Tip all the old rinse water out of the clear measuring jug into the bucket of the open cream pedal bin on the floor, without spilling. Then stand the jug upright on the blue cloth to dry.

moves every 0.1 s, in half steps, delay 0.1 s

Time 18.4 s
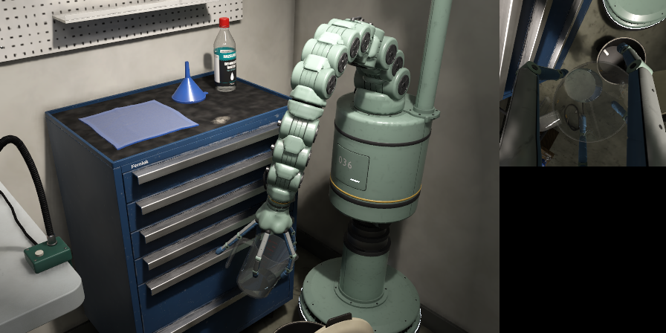C528 R506721528482598510527515405106t500446691i603467689m540556691r468544691l383462683e534596534

Rm475477498r526485496
Rm475477498r526485496
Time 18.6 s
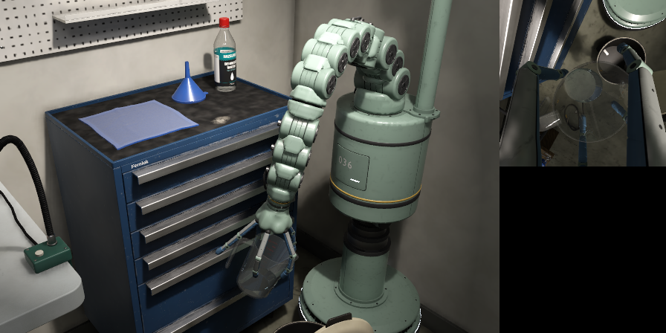C528 R506721528482598510527515405106t500446691i603467689m540556691r468544691l383462683e534596534

Rm475477498r526485496
Rm475477497r526485495
Rm475477497r526485495
Rm475477497r526485495
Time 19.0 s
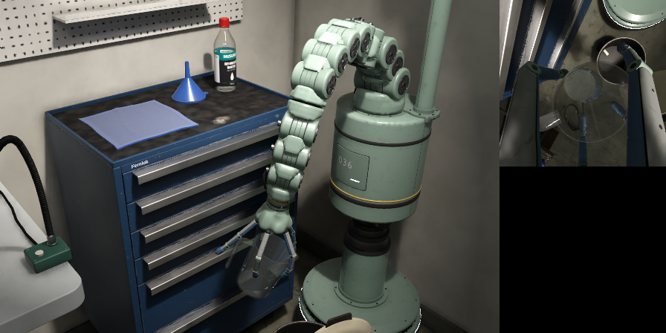C528 R506721528482598510527515405106t500446691i603467689m540555691r468544691l383462683e534596534

R500496500500500504500m475477498r526485496
R502492500499500510500m475477498r526486496
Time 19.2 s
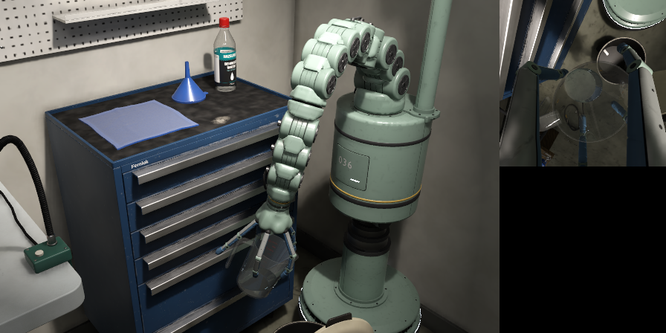C528 R506721528482598510527515405106t500446691i603467689m540555691r468544691l383462683e534596534

R500488500501500516500m475477497r526486495
R498488502501500524500m475477497r526486495
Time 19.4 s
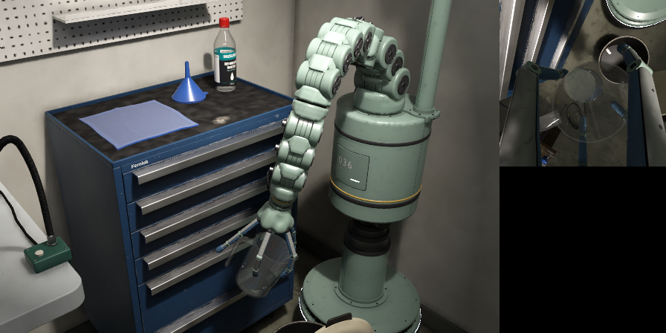C528 R505721529477597510527516405106t500446691i603467689m540555691r468544691l383462683e536595533

R494490504500500530500m475477497r526486495
R494494508500500536500m475477497r526486496e597532489
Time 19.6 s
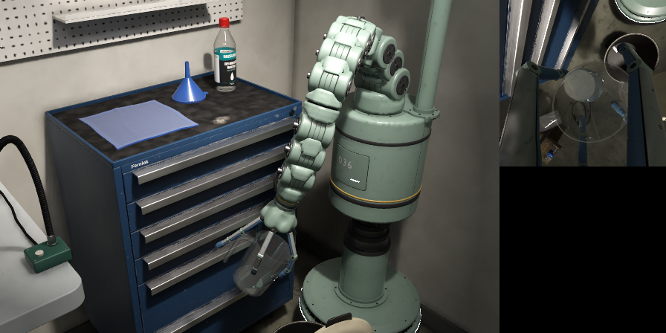C528 R504719529468594510525519405106t500446691i603467689m540555691r468544691l383462683e543596531

R492496506500500538500m475477497r526486496e596544497
R496500504500500538500m474477497r526486496e592552507
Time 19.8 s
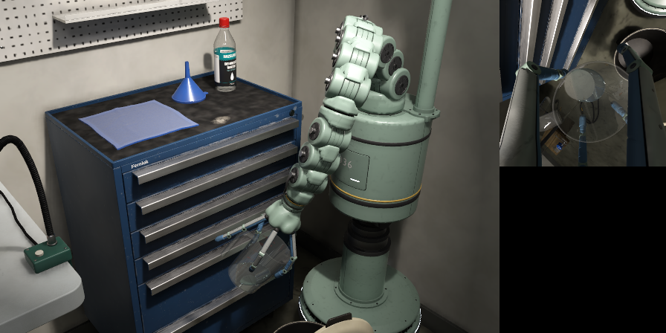C528 R503719530456589510523522405106t500446691i603467689m540555691r468544691l383462683e553599530

R504502506500502538500m474477497r526486496
R510500505500500538500m474477497r526486496
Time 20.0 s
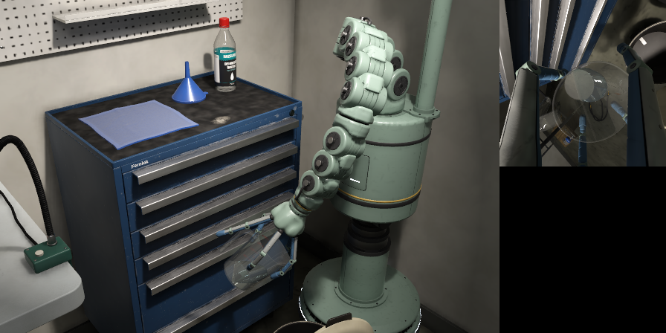C528 R501718531444582511519526405106t500445691i603467689m540555691r468544691l383462683e563604531

R514500503500500534500m474477497r526486496
R514500499498500528500m474477497r526486496
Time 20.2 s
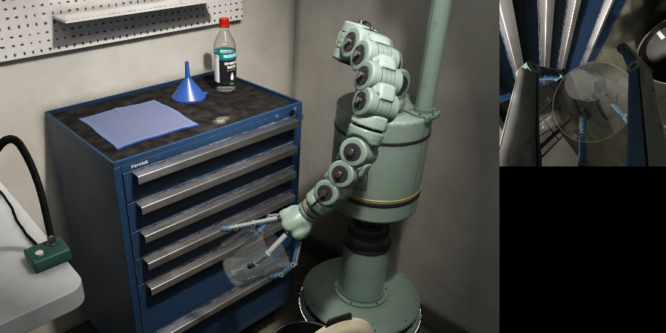C528 R502718531434574511516528405106t500446691i603467689m540555691r468544691l383462683e571610532

R510498499499500520500m474477497r526486496
R508498500501500514500m474477497r527486496
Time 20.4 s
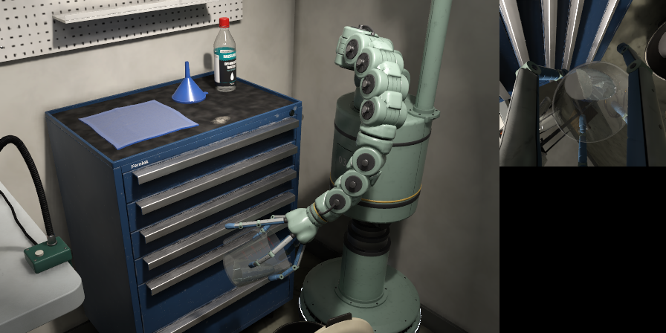C528 R503718530427568510513529405106t500446691i603467689m540555691r468544691l383462683e575614530

R506498500501500512500m474477497r527486496
R506496502499502512500m474477497r527486496
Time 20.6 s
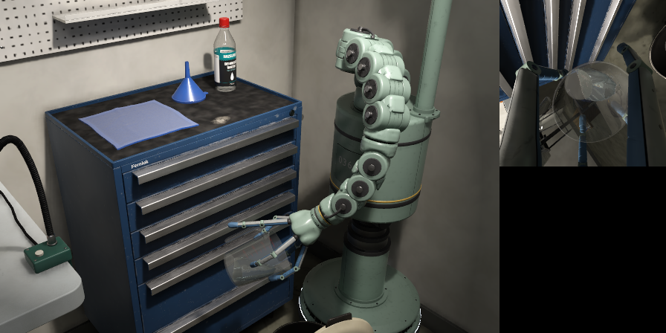C528 R503718530424565511512530405106t500446691i603467689m540555691r468544691l383462683e577616530

R508498500499500512500m474477497r527486496
R508500500501500512500m474477497r527486496e514518493
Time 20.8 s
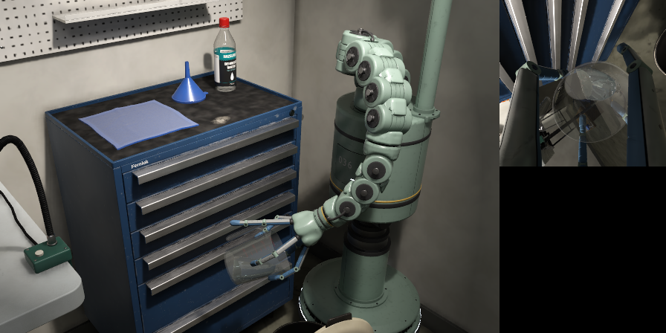C528 R504717530422561511510530405106t500446691i603467689m540555691r468544691l383462683e578618530

R506498500501500510500m474477497r527486496e511518487
R506498498499500510500m474477497r527486496
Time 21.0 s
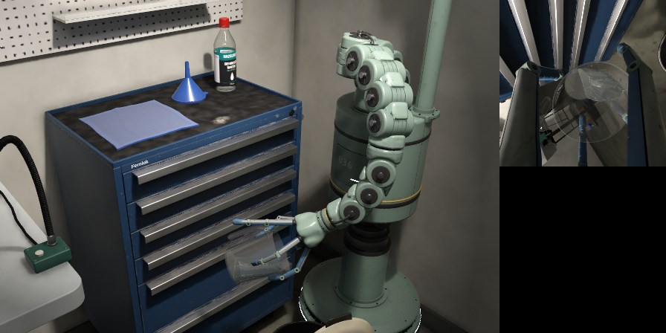C528 R504717531419558511509531405106t500446691i603467689m540555691r468544691l383462683e580620529

R506496500499500512500m474476497r527486496
R508498500499500512500m474476497r527486496e514520493
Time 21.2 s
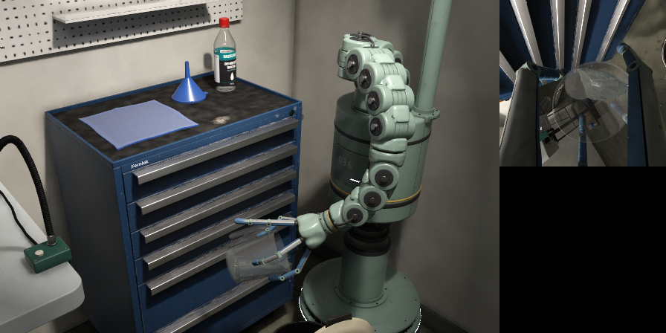C528 R505716530417555511508531405106t500446691i603467689m540555691r468544691l383462683e581622528

R510500501499500510500m474476497r527486496e515520489
R510496501501500510500m474476497r527486496e513518491
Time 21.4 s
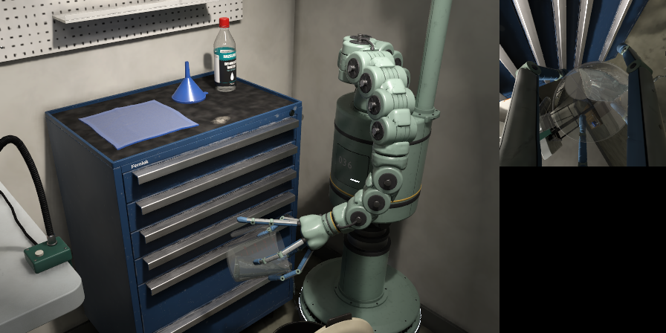C528 R506716530415552511507531405106t500446691i603467689m540555691r468544691l383462683e582624528

R506494500501500510500m473476497r527486496e510516493
R508496498499500510500t500527495m473476497r527486496
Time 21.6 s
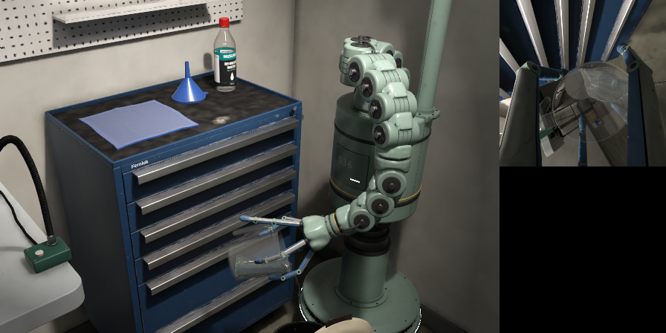C528 R506716531413549511506532405106t500446691i603467689m540555691r468544691l383462683e583626527

R508498498499500512500m473476497r527487496e512522493
R508496500499500512500m473476497r527487496e513524491
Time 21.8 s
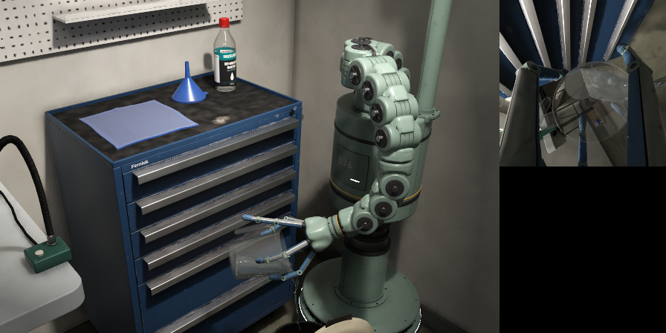C528 R507715530412546511505532405106t500445691i603467689m540555691r468544691l383462683e584627527

R508498500499500510500m473476497r527487496e510520495
R506496500499500510500m473476497r527487496e508520494
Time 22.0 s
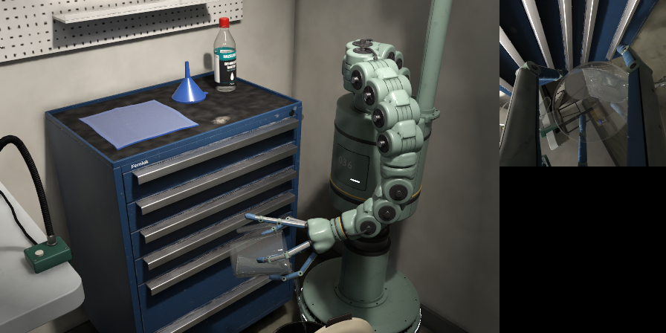C528 R508715530410542511504532405106t500445691i603467689m540555691r468544691l383462683e586630526

R506494500501500512500m473476497r527487496e510520497
R508496500501500512500m473476497r527487496
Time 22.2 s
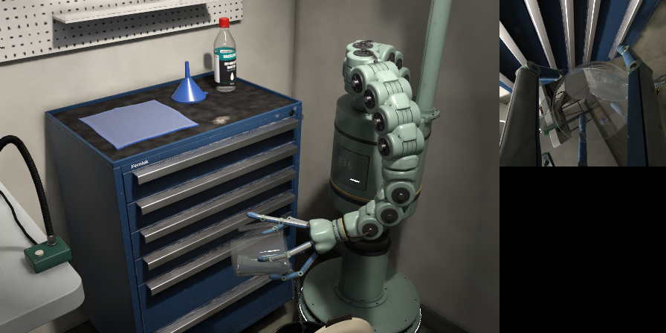C528 R508714530408539511502532405106t500445691i603467689m540555691r468544691l383462683e586632525

R508496500501500510500m473476497r527487496
R508496500499500510500m473476497r527487496
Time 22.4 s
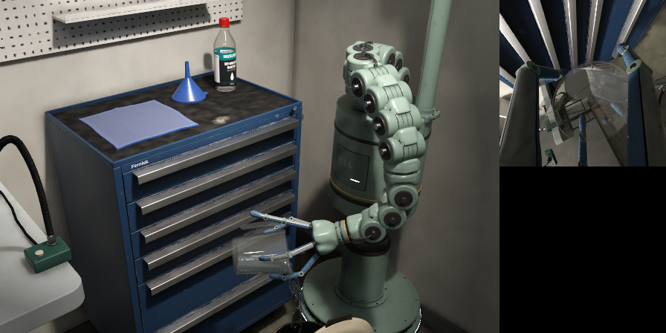C528 R509713530407535511501532405106t500445691i603467689m540555691r468544691l383462683e587634525

R508496500499500512500m473476497r527487496
R508496500499500512500m473476497r527487496
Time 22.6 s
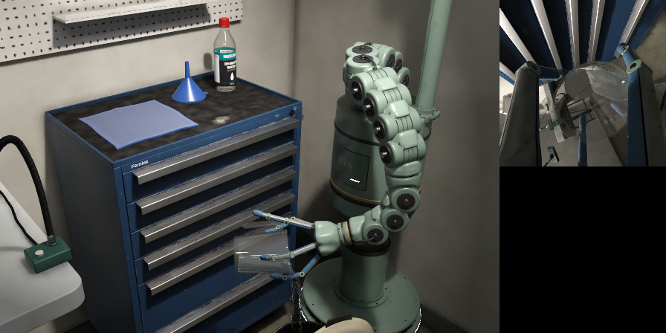C528 R510713530406532511500532405106t500445691i603467689m540555691r468544691l383462683e588636525

R508498500501500510500m473476497r527487496
R508498500501500510500m473476497r527487496
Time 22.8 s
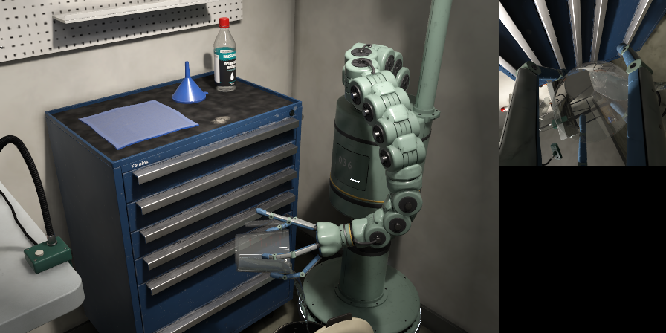C528 R510712530405528511498532405106t500445691i603467689m540555691r468544691l383462683e588638525

R508498500499500512500m473476497r527487496
R508498498499500512500m473476497r527487496
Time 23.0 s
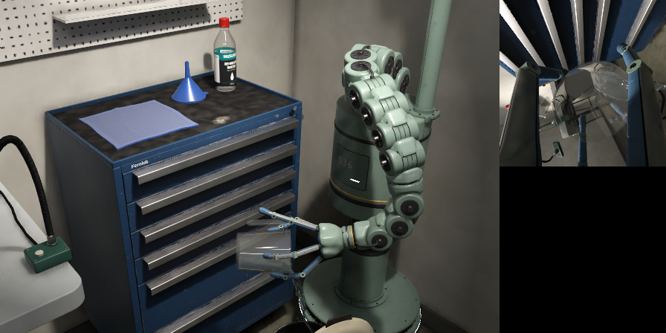C528 R511712530404524512497533406106t500445691i603467689m540555691r468544691l383462683e589641525

R510498501501500514500m473476497r527487496
R514500499501498516500m473476497r527487496
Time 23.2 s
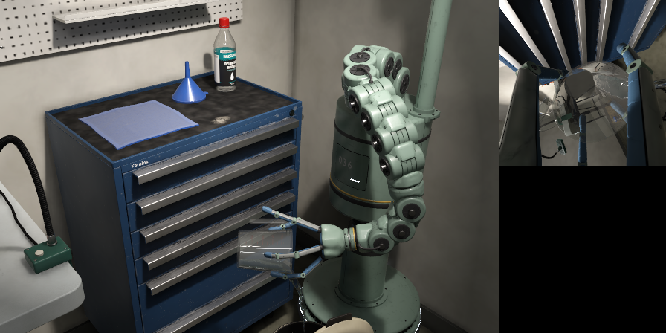C528 R512711530403520512495533406106t500445691i603467689m540555691r468544691l383462683e589644525

R512496501499498516500m473476497r527487496e524536495
R510498503499500514500m473476497r528487496
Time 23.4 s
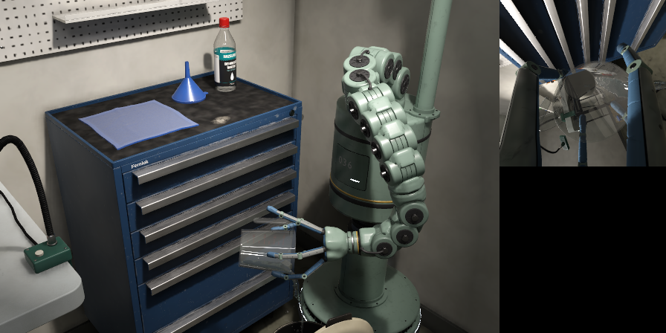C528 R513711530402514511494532406106t500445691i603467689m540555691r468544691l383462683e590648526

R510498501501500512500m473476497r528487496e520526495
R504500502502500508500m473476497r528487496e514518497
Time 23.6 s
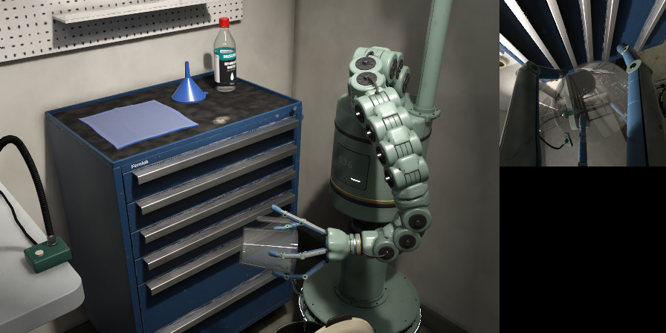C528 R514711530401509511492532406106t500445691i603467689m540555691r468544691l383462683e592651525

Rm473476497r528487496e516504493
Rt500526495m473476497r528487496
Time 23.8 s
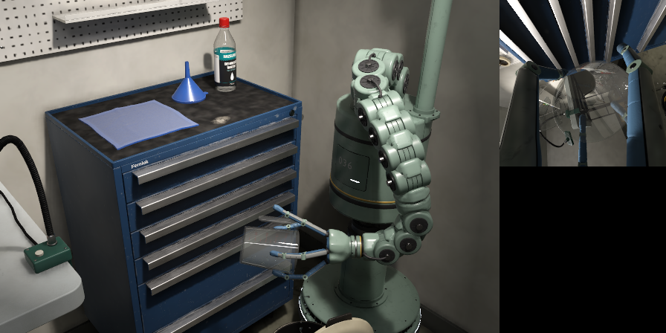C528 R515710530401507511492532406106t500445691i603467689m540555691r468544691l383462683e594654525

Rm473476497r528487496
Rm473476497r528487496
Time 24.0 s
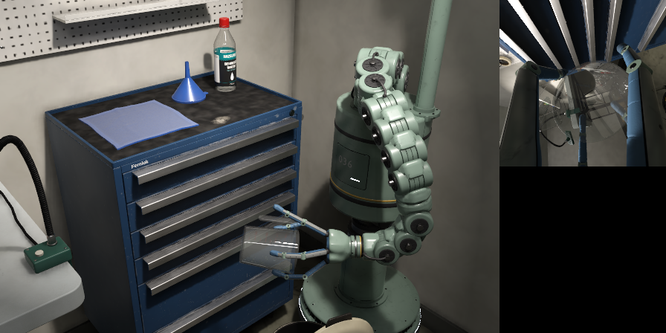C528 R514710530401507511492532406106t500445691i603467689m540555691r468544691l383462683e595654524

Rm473476497r527487496
Rm473476497r527487496
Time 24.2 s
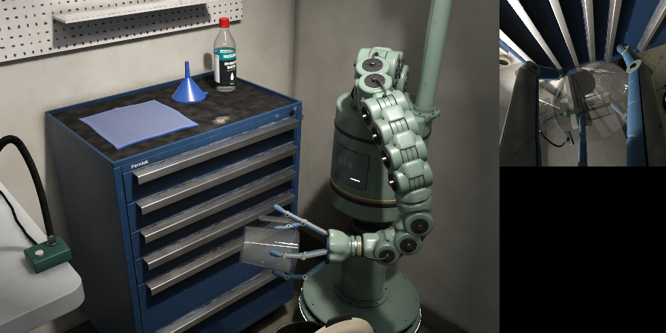C528 R515710530401507511492532406106t500445691i603467689m540555691r468544691l383462683e595654524

Rm473476497r527487496
Rm473476497r528487496
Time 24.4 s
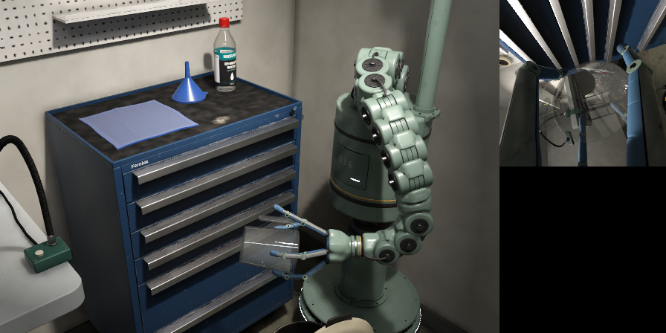C528 R514710530401507511492532406106t500445691i603467689m540555691r468544691l383462683e595654524

Rm473476497r528487496
Rm473476497r527487496
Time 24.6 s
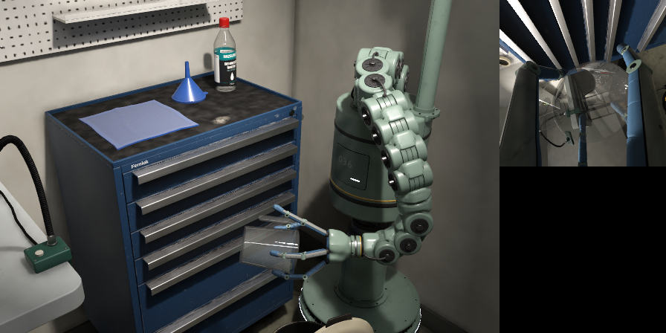C528 R514710530401507511492532406106t500445691i603467689m540555691r468544691l383462683e595653524

R502494500498504500500m473476497r527487496
R502488502494510498500m473476497r528487496
